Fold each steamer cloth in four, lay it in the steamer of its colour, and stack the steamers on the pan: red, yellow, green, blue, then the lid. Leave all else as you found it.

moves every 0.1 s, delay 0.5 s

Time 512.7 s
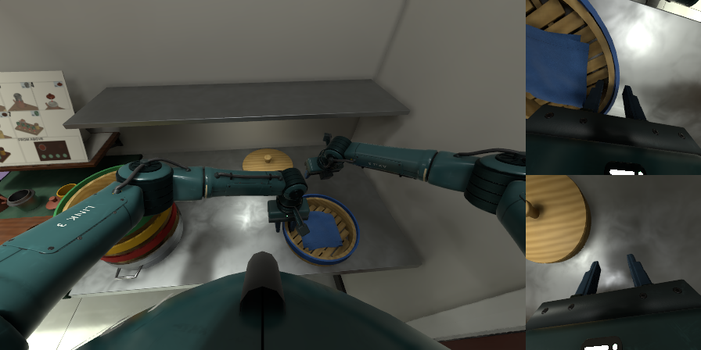C546 R547632378493590543599500516049e596556299 L518643326500600500400500492035e448566306 E500546

hold
hold
L500500500500500500465
hold
hold
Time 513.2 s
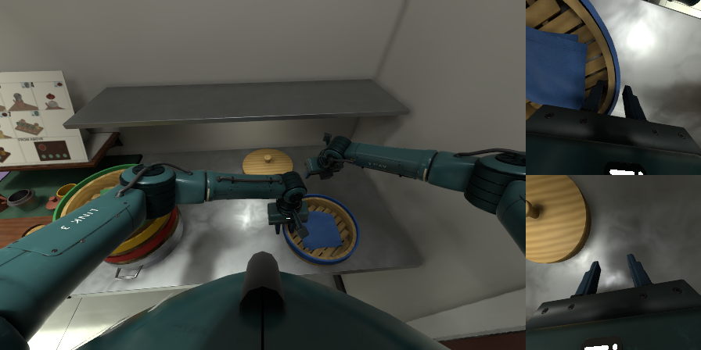C546 R547632378493590543599500516049e596556299 L517645326500600500400500492035e449568306 E500546

hold
hold
hold
hold
hold
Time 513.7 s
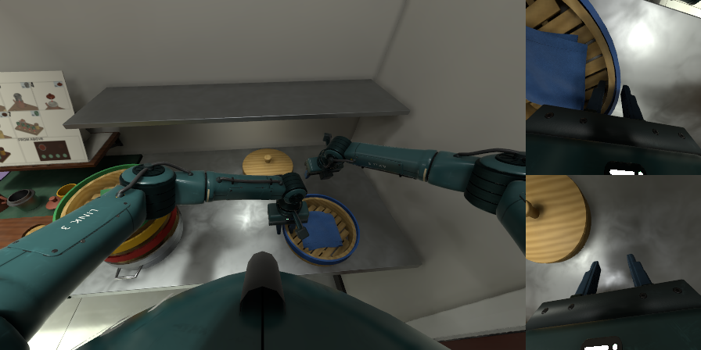C546 R547632378493590543599500516049e596556299 L518646326500600500400500493029e449568306 E500546

L492496498
L483492496
L474485495e469488505
L468480493e463486504
L465477493e459485502
L466476493499500499500e461484500
L468474494
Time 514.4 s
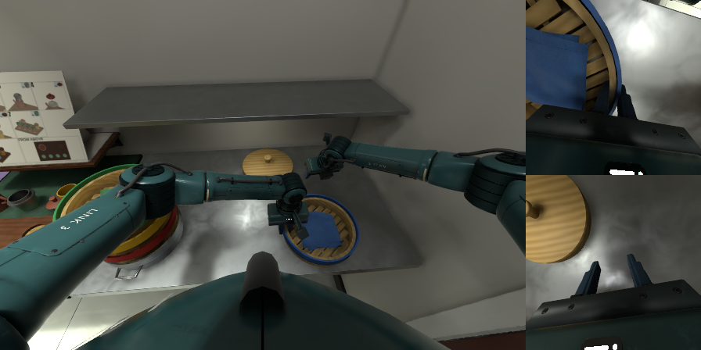C546 R547632378493590543599500516049e596556299 L516645326499600500400499493015e448568306 E500546

L468472494
L468471495
L469470496
L470470496
L470469496
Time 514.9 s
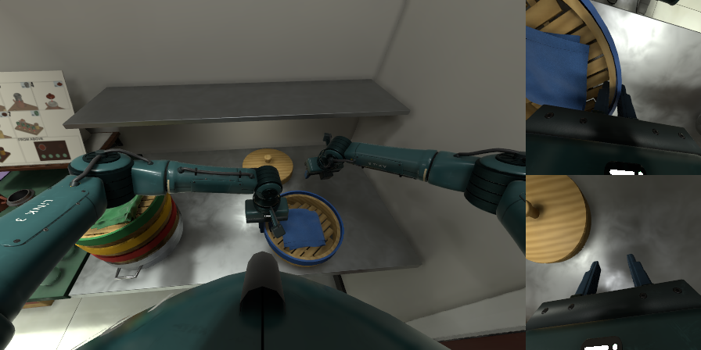C546 R547632378493590543599500516049e596556299 L501635322500600500400500493015e430561307 E500546

L470468497
L471467498
L472464501e475477487
L473461502
L474459503
